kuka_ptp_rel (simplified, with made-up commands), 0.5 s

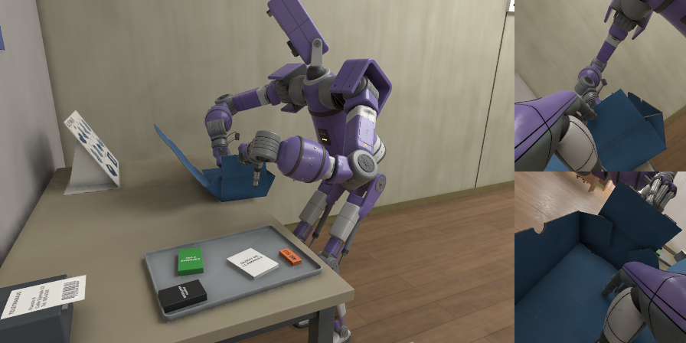R joints 93 61 -85 118 83 -44 -22, 422 -119 816, 1 1 -100, 28 96 1, 58, tips 15 -4 124, 14 95 126, 6 43 74, -10 40 65. L joints 67 32 -23 89 -70 94 113, 458 94 923, -13 -48 -87, 22 84 -50, 72, tips 15 12 123, 15 -105 124, 6 -44 75, -10 -41 66. Torso joints 387. Base. Camera 1020 979 1230, -53 -80 -29, -83 56 -1

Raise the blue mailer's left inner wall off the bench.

R: GRIP(56.4)
L: PTP_REL {A1 1.37, A2 3.03, A3 0.23, A4 -5.95, A5 0.43, A6 4.05, A7 -5.54}
L: GRIP(72.9)
